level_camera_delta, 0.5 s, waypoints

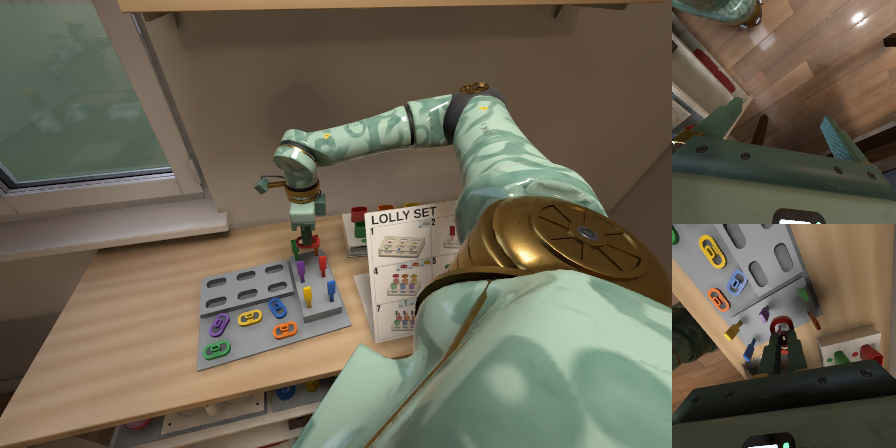R -67 446 438, 0 100 0, -4 0 100, 11. L -470 617 -275, 0 100 0, -58 0 -81, 110. Base. Head -54 43. Camera 1416, 0 68 73, 100 0 0

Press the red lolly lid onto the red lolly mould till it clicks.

R620512664501492500489 L500500500 B500500500 E500500
